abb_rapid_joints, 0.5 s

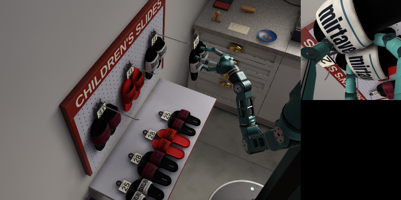R joints 81 18 117 28 -27 -136, 293 -521 356, 84 -54 2, 47 71 -53, 66, tips 0 -37 161, 42 24 154, -33 19 160. Torso joints 633. Camera 637 563 1444, -6 -61 -79, -99 10 -1
MoveAbsJ [81.5,18.1,116.9,28.1,-26.7,-135.6], vmax, fine, tool0;
g_MoveTo 66.0;
Set_thumb [0.0,-37.1,161.1];
Set_index [41.7,24.1,154.0];
Set_middle [-33.4,19.3,159.6];
Set_torso [633.4];

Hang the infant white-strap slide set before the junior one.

MoveAbsJ [81.3,18.0,116.8,28.5,-25.0,-135.0], vmax, fine, tool0;
g_MoveTo 51.2;
Set_thumb [0.0,-30.2,160.2];
Set_index [22.5,13.4,149.9];
Set_middle [-29.3,17.2,159.0];
